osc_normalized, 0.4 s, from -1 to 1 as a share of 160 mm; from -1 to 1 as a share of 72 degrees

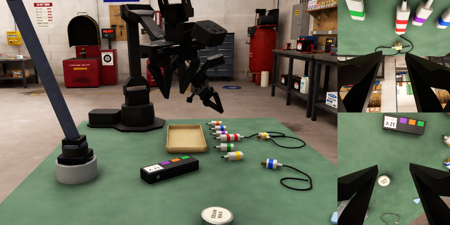R 259 -71 231, 1 11 -99, 63 77 9, 44. L 367 267 118, 66 16 -74, -16 98 6, 32. Camera 318 -714 344, -11 96 -24, 99 11 -2

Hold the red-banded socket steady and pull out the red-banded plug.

[0.000, 0.000, 0.000, 0.000, 0.000, 0.000, -0.33, 0.005, 0.143, -0.361, -0.040, -0.044, 0.009, 0.03]
